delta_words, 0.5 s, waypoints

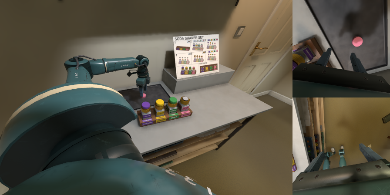R 522 229 26, 0 100 0, 59 0 -81, 110. L -19 404 544, 2 100 -1, 31 0 95, 60. Base. Head 54 40. Camera 509, 0 64 77, 100 0 0

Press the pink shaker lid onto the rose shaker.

L left 7 down 55 away 71 tipaway 1 close 1 B500500500 E499500
